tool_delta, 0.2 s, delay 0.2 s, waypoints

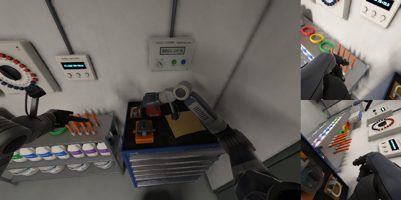R -15 391 418, -17 88 45, -99 -15 -7, 72, tips 15 -12 123, 16 106 124, 6 44 75, -10 40 66, -21 39 59. L -320 328 302, 41 69 60, 87 -11 -48, 72, tips 15 12 123, 16 -106 124, 6 -44 75, -10 -40 66, -21 -39 59. Base. Camera 598, 0 62 79, 100 0 0

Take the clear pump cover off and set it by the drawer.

R507499506499504501499t500500500i500500500m500500500r500500500l499500501 L500499500500500500499t500500500i500500500m500500500r500500500l500500501 B500500500
